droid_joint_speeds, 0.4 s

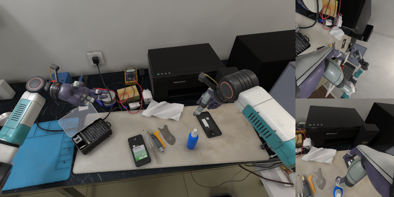R joints 79 80 -64 96 83 -70 62, 550 -431 171, 0 47 -88, 78 -55 -30, 62, tips 15 9 122, 24 86 123, 6 86 123, -9 31 78, -18 32 70. L joints 68 13 -35 56 121 -86 82, 608 -47 274, -46 -76 46, -19 59 79, 90, tips 15 5 122, 24 -99 121, 6 -100 123, -9 -31 78, -18 -32 70. Torso joints 296. Camera 155 -217 687, 68 -3 -74, -11 -99 -5

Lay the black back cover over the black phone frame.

[0.10, -0.17, 0.00, -0.15, -0.31, -0.47, 0.57, 0.34, 0.000, 0.000, 0.000, 0.000, 0.000, 0.000, 0.000, 0.000, 0.000, 0.000, 0.000, 0.000, 0.000, 0.000, 0.000, 0.02, -0.01, -0.05, 0.02, -0.08, 0.07, 0.07, 0.04, 0.000, 0.000, 0.000, 0.000, 0.000, 0.000, 0.000, 0.000, 0.000, 0.000, 0.000, 0.000, 0.000, 0.000, 0.000, 0.000]
